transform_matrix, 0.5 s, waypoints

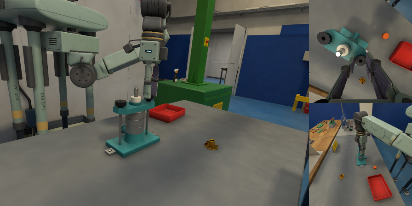R 639 -99 163, 0 0 -100, -31 95 0, 29. Base. Camera 899 -558 273, -44 86 -27, 88 47 7
matrix: -0.951 -0.309 0.003 0.639 -0.309 0.951 -0.002 -0.099 -0.002 -0.003 -1.000 0.163; gripper: 0.029
base: 0.000 0.000 0.000

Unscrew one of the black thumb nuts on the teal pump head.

matrix: -0.134 -0.991 0.002 0.639 -0.991 0.134 0.002 -0.098 -0.003 -0.002 -1.000 0.164; gripper: 0.000
